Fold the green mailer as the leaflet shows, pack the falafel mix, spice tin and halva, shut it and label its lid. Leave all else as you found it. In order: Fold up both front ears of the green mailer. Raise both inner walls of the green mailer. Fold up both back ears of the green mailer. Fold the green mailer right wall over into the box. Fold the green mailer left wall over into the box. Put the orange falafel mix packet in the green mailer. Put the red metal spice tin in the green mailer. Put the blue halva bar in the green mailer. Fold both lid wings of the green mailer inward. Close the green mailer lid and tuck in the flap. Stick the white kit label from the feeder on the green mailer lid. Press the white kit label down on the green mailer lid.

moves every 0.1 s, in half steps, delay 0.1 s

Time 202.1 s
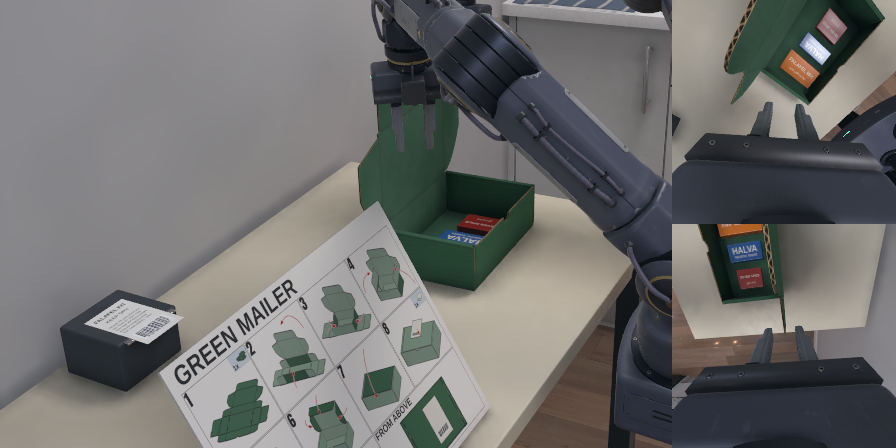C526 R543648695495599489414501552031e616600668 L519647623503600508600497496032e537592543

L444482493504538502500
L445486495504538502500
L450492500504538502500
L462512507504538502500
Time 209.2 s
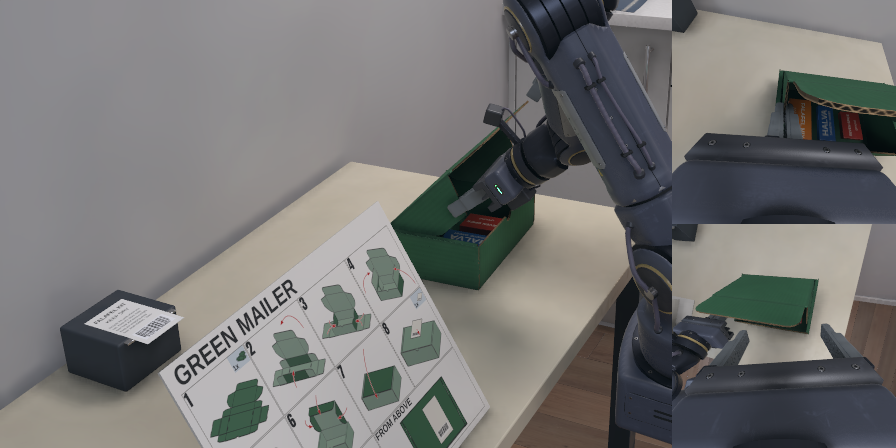C526 R571640658447585496521518596104e674572636 L535673621430561538546498589002e558579551

R463510484483466499500 L509522495512500518500
R454530490483466499500 L506522496510500517500
R450544495482466501500 L505516498508500512500
R447552496482466501500 L503508497505500504500
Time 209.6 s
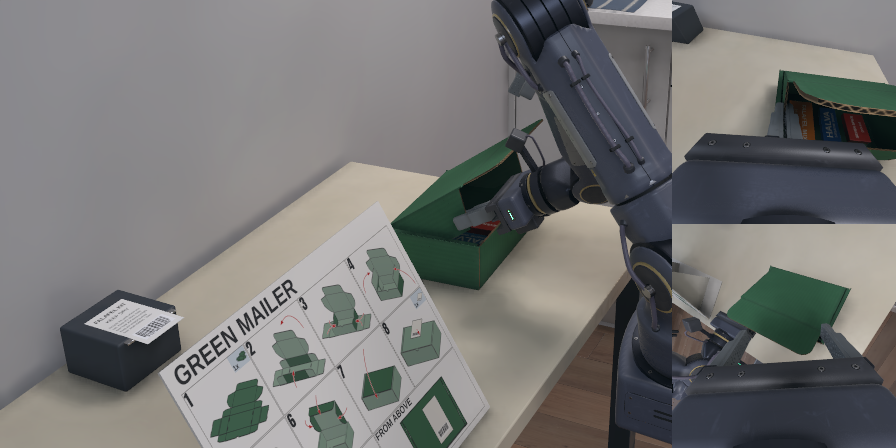C526 R562644654452582468494533594104e655573644 L537679621422545543547497588002e556586566

R446556498482466501500
R446556498483468499500
R446556498483468499500
R444556497482466501500
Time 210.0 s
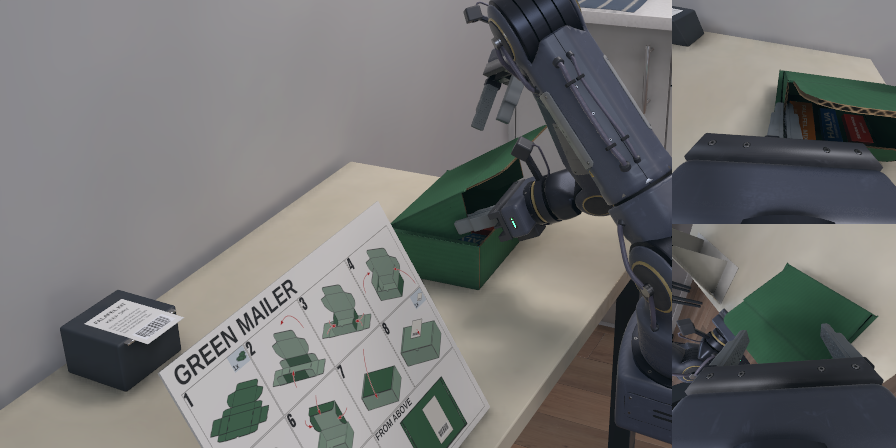C526 R551654655462577450474543586104e639578653 L537679620421544543547497588002e556586567

R448554499484468502500e402574544
R447554501485468500500
R447552501483468499500
R447554501483468499500
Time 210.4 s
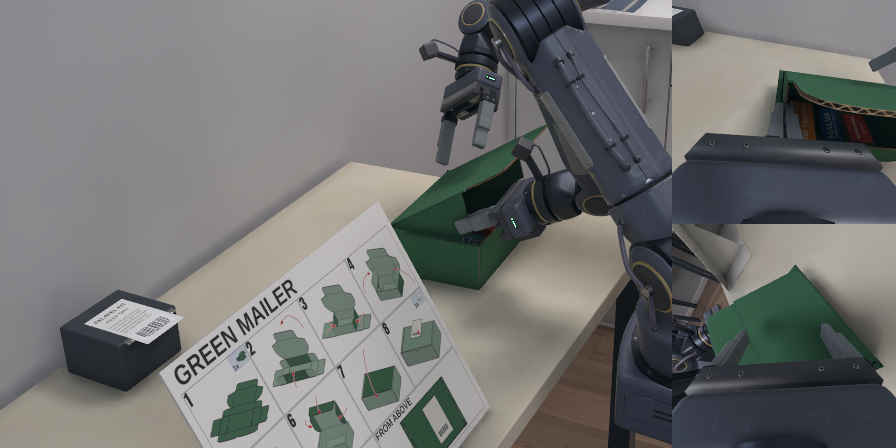C526 R538668655479569430452555568104e612600665 L537679620421544543547497588002e556586567

R459550499487474501500
R478544499493486501500
R496530498 L501500498500500500528
hold
